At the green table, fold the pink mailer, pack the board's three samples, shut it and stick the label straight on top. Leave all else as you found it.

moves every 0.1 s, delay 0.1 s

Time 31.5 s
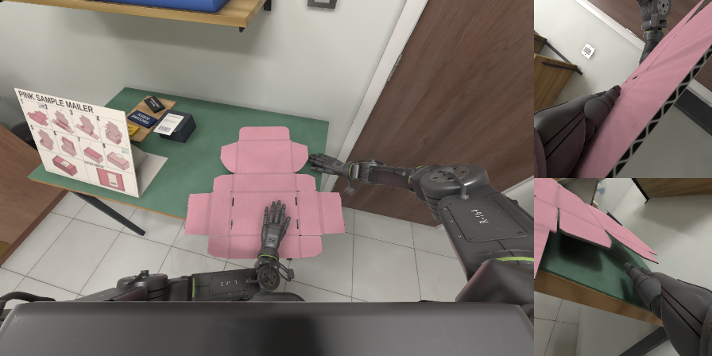C556 R557670366473594519430467563025t547587563i522620581m503628586r485621582l466604570e591582294 L511673315502573568478567429025t545413562i523378580m504371586r485379582l466397572e438622255 E500556

R472501505 L499500499500500500500
R479500503 L499501498493500500500
L498502496486499501500
R495499500 L499502494481499501500
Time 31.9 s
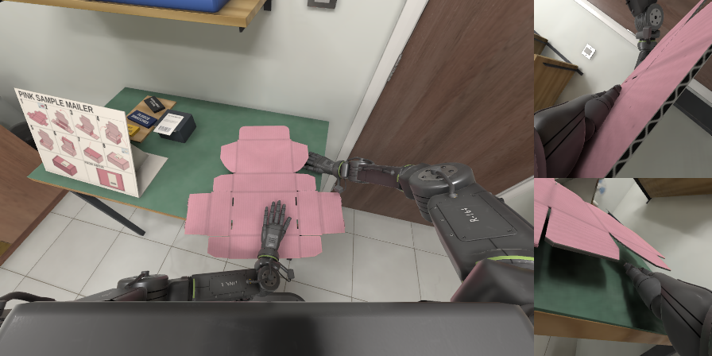C556 R549670367473594519430467563025t547587563i522620581m503628586r485621582l466604570e587584295 L511674314502575567478565427025t547413562i523378580m504371586r485379582l466397572e439622254 E500556

L499502492478500502500t499500501
L499501492477500502500
L498501491477500502500i500501500
L498502491476500503500t500501502i500501501
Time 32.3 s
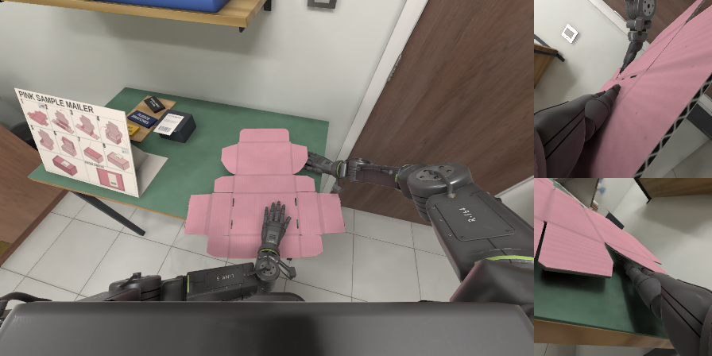C556 R548671368473594519430467563024t547587563i523620582m503628586r485621582l466604570e586584296 L511674312501588548478547414025t546412561i522377579m503370584r485378582l466397572e436622254 E500556

L498504491477500503500i500502502m500502502e497497508
L498504492483501503500t501502503i501502502m501502503
Ri500501499 L498506494489501503500m501503504
R499499500 Lm501506507
